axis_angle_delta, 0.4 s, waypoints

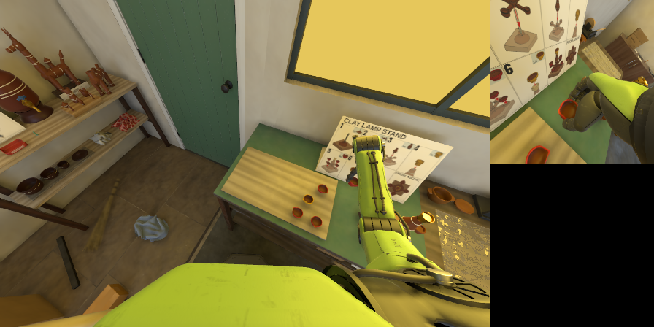R 474 -465 953, -6 18 -98, -23 -96 -16, 34, tips 15 20 125, 24 70 125, 6 69 125, -10 44 55. Base. Camera 122 2 1585, 56 2 -83, 3 -100 0

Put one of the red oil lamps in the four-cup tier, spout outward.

position: -1.6 -7.1 2.3; rotation: -0.31 -0.12 -0.94 20.5; gripper: 2.0; thumb: 0.2 1.3 -0.2; index: -0.1 -0.7 -0.2; middle: 0.0 -0.5 -0.2; ring: 0.0 0.0 0.0
base: 0.0 0.0 0.0
